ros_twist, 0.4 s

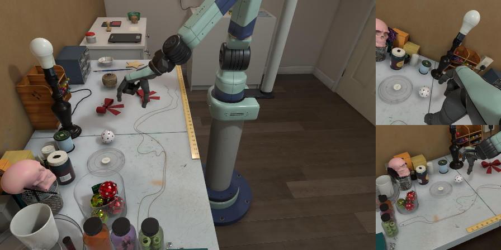R 450 254 924, 24 19 -95, 96 -18 20, 48, tips 15 4 125, 15 90 125, 6 44 75, -10 40 67, -21 39 60. Camera 355 1004 1394, -11 -78 -61, -99 11 4

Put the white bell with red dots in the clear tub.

twist: {linear: {x: 0.111, y: -0.033, z: -0.101}, angular: {x: 0.06, y: -0.03, z: -0.20}}
gripper: {position: 0.048}
thumb: {thumb_x: 0.000, thumb_y: 0.000, thumb_z: 0.000}
index: {index_x: 0.000, index_y: 0.000, index_z: 0.000}
middle: {middle_x: 0.000, middle_y: 0.000, middle_z: 0.000}
ring: {ring_x: 0.000, ring_y: 0.000, ring_z: 0.000}
little: {little_x: 0.000, little_y: 0.000, little_z: 0.000}
